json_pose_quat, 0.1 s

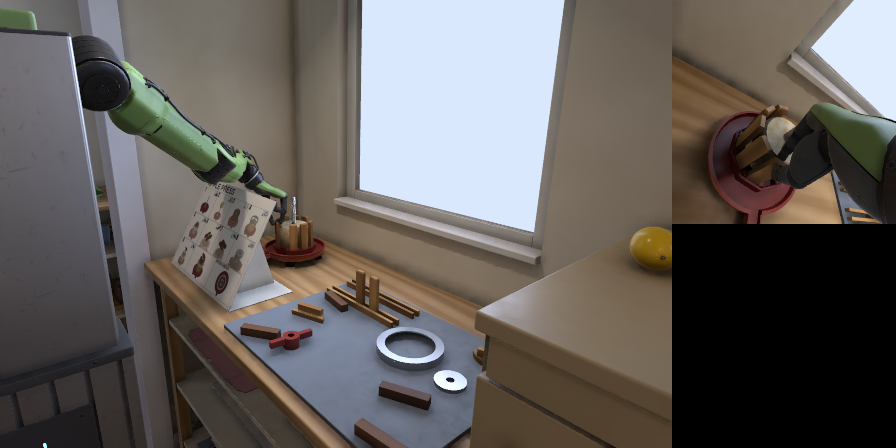R 398 -686 133, -12 -1 -99, -27 -96 4, 3, tips 16 33 125, 16 58 126, 7 45 62, -10 43 56. Camera -826 -34 529, 78 -56 -28, -59 -81 0
{"arm": {"position": [0.398, -0.686, 0.133], "rotation": [0.011, 0.988, -0.140, -0.061], "gripper": 0.003, "thumb": [0.016, 0.033, 0.125], "index": [0.016, 0.058, 0.126], "middle": [0.007, 0.045, 0.062], "ring": [-0.010, 0.043, 0.056]}}

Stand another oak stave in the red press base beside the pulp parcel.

{"arm": {"position": [0.398, -0.687, 0.133], "rotation": [0.012, 0.988, -0.140, -0.062], "gripper": 0.011, "thumb": [0.016, 0.029, 0.124], "index": [0.015, 0.065, 0.125], "middle": [0.007, 0.045, 0.064], "ring": [-0.010, 0.042, 0.061]}}
